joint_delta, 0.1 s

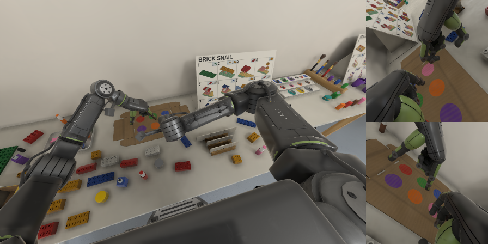R joints 80 25 -100 121 33 -87 99, 434 -24 31, 9 1 -100, 99 6 9, 29, tips 16 17 107, 16 77 108, 6 44 74, -10 40 66, -22 39 60. L joints 55 20 -42 77 76 -87 -49, 525 68 43, 0 2 -100, -4 100 2, 72, tips 15 12 123, 16 -105 124, 6 -43 75, -10 -40 67, -21 -39 60. Torso joints 336. Base. Head -15 51. Camera 96 -20 519, 60 -16 -78, -26 -97 0

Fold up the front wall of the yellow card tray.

R500499500500500499500501t500500500i500500500m500500500r500500499l500499500 L500501501502500499503499t500500500i500500500m500500501r500500500l500500500 B500500500
